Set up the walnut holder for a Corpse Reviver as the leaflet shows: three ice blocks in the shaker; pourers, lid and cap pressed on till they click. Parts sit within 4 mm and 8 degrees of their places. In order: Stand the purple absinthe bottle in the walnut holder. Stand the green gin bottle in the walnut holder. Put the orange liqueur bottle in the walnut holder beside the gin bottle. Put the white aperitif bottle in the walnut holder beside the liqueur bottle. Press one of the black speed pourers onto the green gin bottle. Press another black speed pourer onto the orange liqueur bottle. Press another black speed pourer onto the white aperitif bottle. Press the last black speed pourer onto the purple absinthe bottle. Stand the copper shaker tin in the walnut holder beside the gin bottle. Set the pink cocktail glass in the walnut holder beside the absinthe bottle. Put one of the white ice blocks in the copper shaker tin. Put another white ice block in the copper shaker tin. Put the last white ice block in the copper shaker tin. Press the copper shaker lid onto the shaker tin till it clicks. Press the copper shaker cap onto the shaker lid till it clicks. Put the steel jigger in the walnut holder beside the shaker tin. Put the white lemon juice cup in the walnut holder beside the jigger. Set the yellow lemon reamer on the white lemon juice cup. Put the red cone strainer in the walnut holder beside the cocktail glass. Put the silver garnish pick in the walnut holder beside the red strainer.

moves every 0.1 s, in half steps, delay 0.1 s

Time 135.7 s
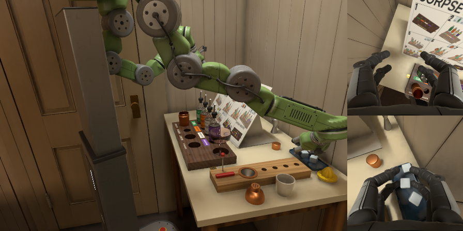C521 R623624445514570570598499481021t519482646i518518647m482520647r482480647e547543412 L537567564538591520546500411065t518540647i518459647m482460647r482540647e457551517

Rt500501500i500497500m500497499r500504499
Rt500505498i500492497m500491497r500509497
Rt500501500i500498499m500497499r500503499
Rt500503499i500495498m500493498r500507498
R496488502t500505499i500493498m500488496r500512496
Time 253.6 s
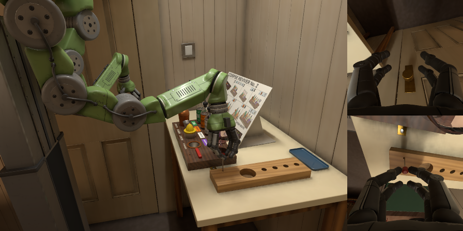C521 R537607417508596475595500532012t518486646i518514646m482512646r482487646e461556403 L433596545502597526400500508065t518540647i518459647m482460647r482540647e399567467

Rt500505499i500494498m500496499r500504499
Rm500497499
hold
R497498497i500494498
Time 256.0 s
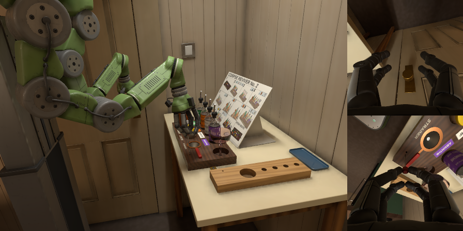C521 R509597445519597484567499574010t518488647i518514646m482507644r482491644e443558405 L433596545502597526400500508065t518540647i518459647m482460647r482540647e399567467

R497500503
R498504509
R499506507
R499506502
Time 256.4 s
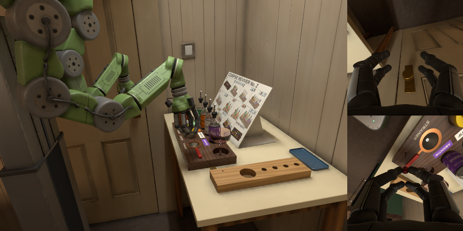C521 R509597446519597484567499574010t518488647i518514646m482507644r482491644e443558406 L433596545502597526400500508065t518540647i518459647m482460647r482540647e399567467

hold
R497502497
hold
hold
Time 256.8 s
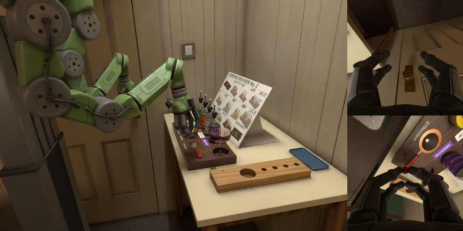C521 R509598446519597484567499574010t518488647i518514646m482507644r482491644e443558406 L433596545502597526400500508065t518540647i518459647m482460647r482540647e399567467

R498500499
R498504499
R498506499
R498506499
R498506499
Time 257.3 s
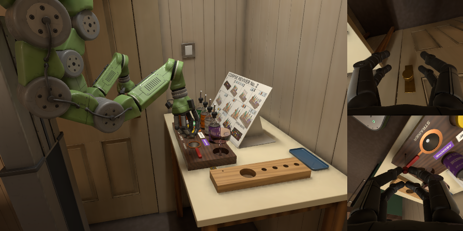C521 R509600447519597484567499574010t518488647i518514646m482507644r482491644e443558405 L433596545502597526400500508065t518540647i518459647m482460647r482540647e399567467

R498506499
hold
hold
hold
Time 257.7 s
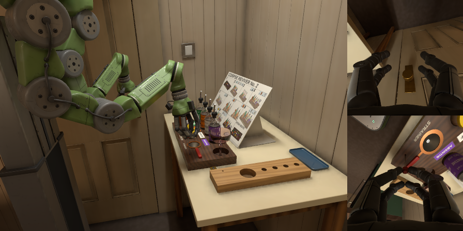C521 R509601447519597484567499574010t518488647i518514646m482507644r482491644e443559405 L433596545502597526400500508065t518540647i518459647m482460647r482540647e399567467

R502506494507500501500t500503498i500496499m500501500r500499500
R506514492514500501500i500497500m500502501r500498501
R503516493515500497500t500502499i500498500m500503501r500497501
R498516493511500493500r500497501
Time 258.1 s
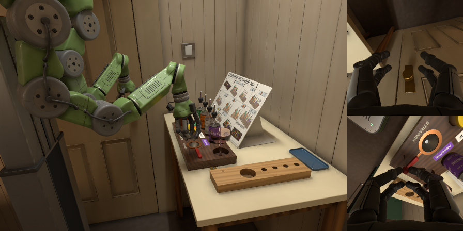C521 R510603446519598490567494574011t518488646i518515647m482508645r482490645e442560404 L433596545502597526400500508065t518540647i518459647m482460647r482540647e399567467

R495512496t500501500m500502501
R497510500m500502501
R499508502r500499500
R500506503i500498499
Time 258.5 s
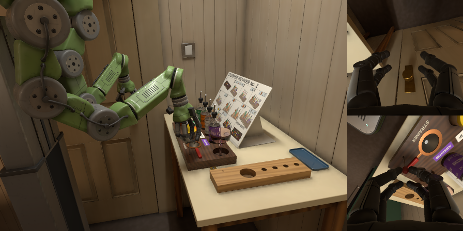C521 R510606446521597493567490574012t518487646i518515647m482511646r482488645e440562401 L433596545502597526400500508065t518540647i518459647m482460647r482540647e399567467

R502504501499500502500r500499500
R502502501497500503500
R502500501495500503500
hold
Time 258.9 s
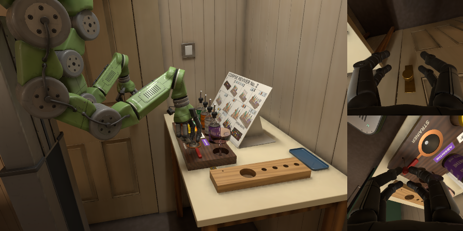C521 R511606446520598492567493574011t518487646i518515647m482511646r482487646e441562402 L433596545502597526400500508065t518540647i518459647m482460647r482540647e399567467

R499500502499500502500
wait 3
Rt500501500i500499500
Rt500501500i500499500
Rt500499500i500501500m500501500r500499500
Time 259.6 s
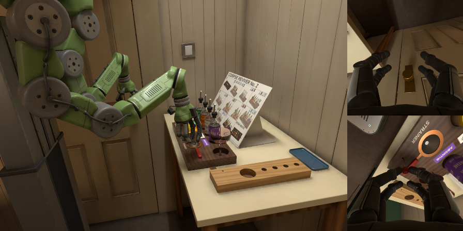C521 R511607447519598491567494574014t518486647i518516647m482512646r482487646e442561403 L433596545502597526400500508065t518540647i518459647m482460647r482540647e399567467

Rt500498500i500502500m500502500r500498500
Rt500497500i500503500m500503500r500497500
Rt500496500i500503500m500504500r500496500
Rt500491500i500508500m500510501r500490501
Rm500510501r500492501
Ri500505500
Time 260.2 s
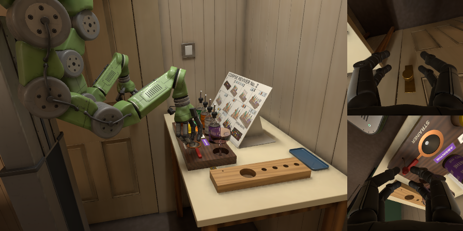C521 R511607447519598491567494574028t518478647i518522647m482519647r482479646e442561403 L433596545502597526400500508065t518540647i518459647m482460647r482540647e399567467

hold
Rt500499500m500502500
Rr500499500
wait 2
R498492499
R498486499
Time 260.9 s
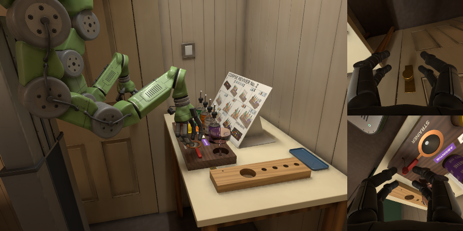C521 R511606447519598491567494574032t518476647i518524647m482524647r482476646e442561403 L433596545502597526400500508065t518540647i518459647m482460647r482540647e399567467

R498478499
R498474499
R498472499
R497474497
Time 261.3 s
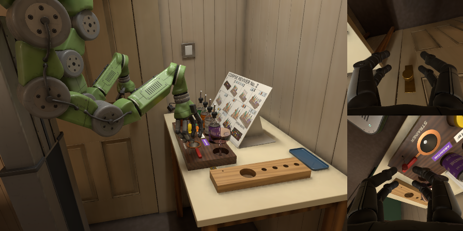C521 R511602447519598491567494574032t518476647i518524647m482524647r482476646e443559404 L433596545502597526400500508065t518540647i518459647m482460647r482540647e399567467

R498478499
R498486499
R498492499
hold
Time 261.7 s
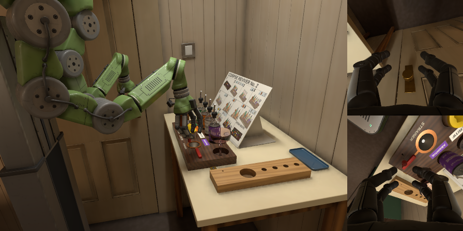C521 R511598447519598491567494574032t518476647i518524647m482524647r482476646e443558404 L433596545502597526400500508065t518540647i518459647m482460647r482540647e399567467

R498498499
hold
L497498500
L497490510
L496480525498500499500
L493468543494500501500e531498554
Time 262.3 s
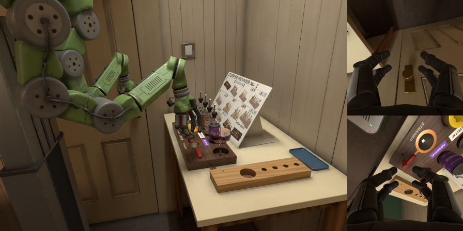C521 R511598447519598491567494574032t518476647i518524647m482524647r482476646e443558404 L433595546502597526400500508065t518540647i518459647m482460647r482540647e400567468

Re500500500 L490458556492500501500e539484573
L491450565489500501500
L490452564486500501500
L489460548489500501500
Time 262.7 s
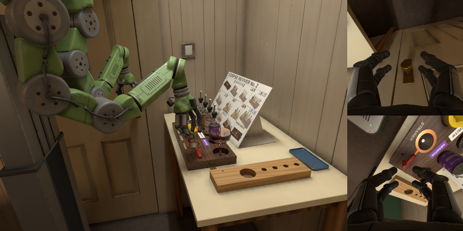C521 R511598447519598491567494574032t518476647i518524647m482524647r482476646e443558404 L431586559502598518400500508065t518540647i518459647m482460647r482540647e409561486

L492470529494500501500
L494484511
L497494500
hold
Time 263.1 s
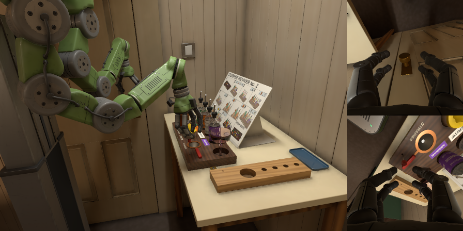C521 R511598447519598491567494574032t518476647i518524647m482524647r482476646e443558404 L430581565501599514400500508065t518540647i518459647m482460647r482540647e410556491

hold
L498498499
hold
R500490497t500495500i500506500m500505500r500494500
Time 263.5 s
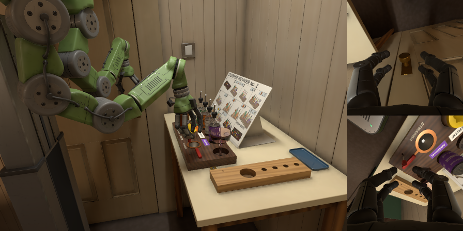C521 R511598447519598491567494574032t518476647i518524647m482524647r482476646e443558404 L430581565501599514400500508065t518540647i518459647m482460647r482540647e410556491

R501474498t500489500i500511500m500511500r500489500
R510452500500500503500t500487500i500514500m500514500r500486500
R526430503499500504500r500490500
R543414507499500507500
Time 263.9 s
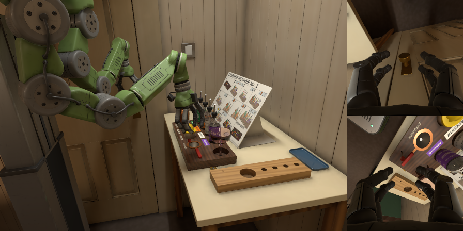C521 R514588447517598490567495574056t518464647i518536647m482536647r482464647e447553407 L430581565501599514400500508065t518540647i518459647m482460647r482540647e410556491

R558406508501500508500
R562406506501500508500
R556410504499500507500
R543424501
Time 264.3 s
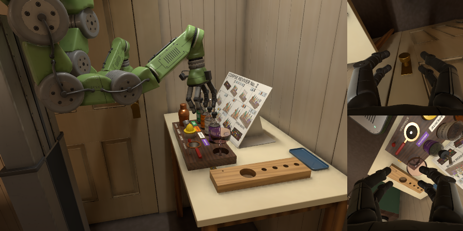C521 R525571449511599490567499574060t518463647i518538647m482538647r482462647e458540412 L430581565501599514400500508065t518540647i518459647m482460647r482540647e410556491

R528444500
R514468499
hold
Re491454492
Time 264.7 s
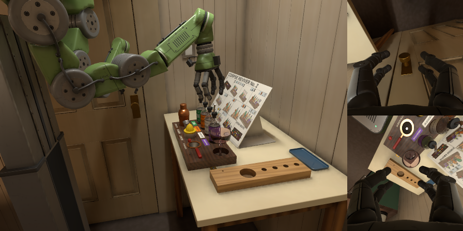C521 R531561450510599490567500574060t518463647i518538647m482538647r482462647e465528415 L430581565501599514400500508065t518540647i518459647m482460647r482540647e410556491

hold
R498498499
hold
hold
hold
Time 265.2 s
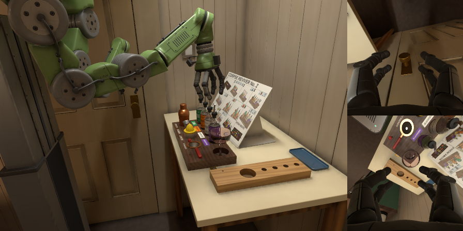C521 R531561450511599490567500574060t518463647i518538647m482538647r482462647e465528416 L430581565501599514400500508065t518540647i518459647m482460647r482540647e410556491

hold
hold
hold
hold
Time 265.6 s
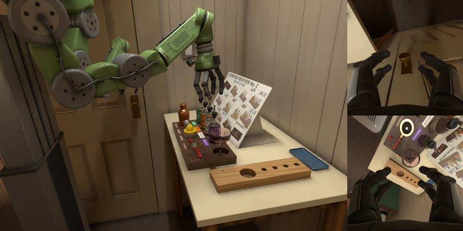C521 R531561450511599490567500574060t518463647i518538647m482538647r482462647e465528416 L430581565501599514400500508065t518540647i518459647m482460647r482540647e410556491

hold
hold
hold
hold
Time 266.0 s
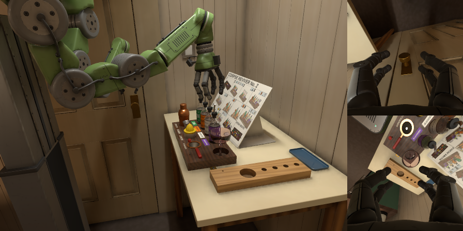C521 R531561450511599490567500574060t518463647i518538647m482538647r482462647e465528416 L430581565501599514400500508065t518540647i518459647m482460647r482540647e410556491

done
